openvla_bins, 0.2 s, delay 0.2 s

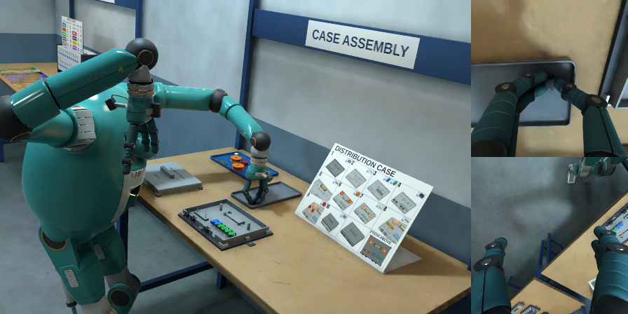R -223 -1 1100, -9 93 34, 19 -32 93, 126, tips 0 -75 146, 12 74 147, -12 74 147. L 69 161 1787, -10 93 35, -85 11 -52, 10, tips 0 15 145, 12 -12 147, -12 -12 147. Base. Camera 780, 9 -93 -34

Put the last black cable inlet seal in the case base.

128 128 128 128 128 128 255 128 128 128 128 128 128 128 128 128 125 117 113 128 128 128 0 128 128 128 128 128 128 128 128 128 128 128 128
